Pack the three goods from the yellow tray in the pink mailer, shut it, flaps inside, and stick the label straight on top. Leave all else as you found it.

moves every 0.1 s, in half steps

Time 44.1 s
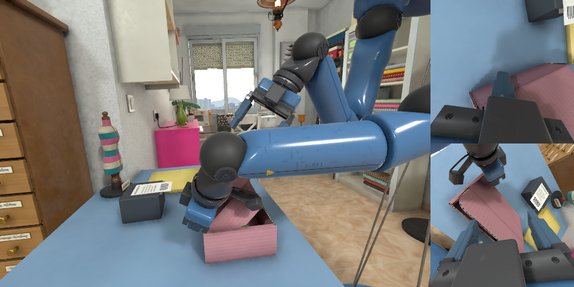C512 R518526364440579493426447541086e605531405 L485572352469582549530460587000e582512323

R521538503498500518500
R514542503498500518500
R507548503500500517500
R499554503500502517500
R491556501500504517500
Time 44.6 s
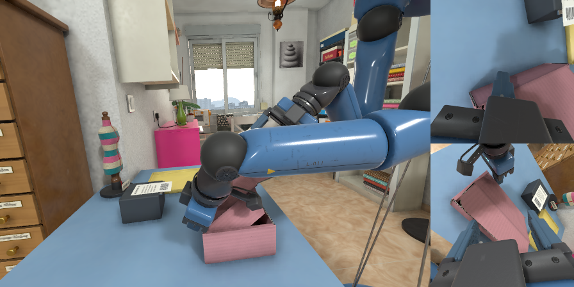C512 R526536365427568489435437542086e620538415 L484572351468582548530460587000e581512323

R486554500500504514500 L507504503
R484550499
R483546500
R480540499502502492500
R480536499504502478500
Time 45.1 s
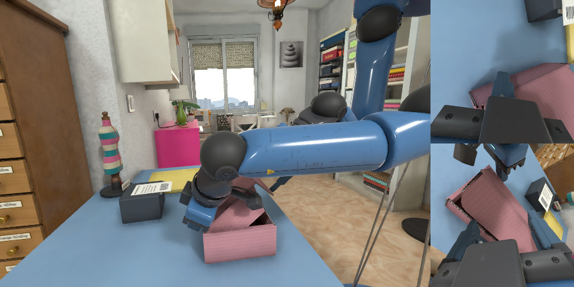C512 R522549365425566490437435543086e623539418 L485572351469582549530460587000e582513323

R479530497506500469500
R477532494505498465500
R473534492503498462500
R479526497503500462500
R482522498504500463500
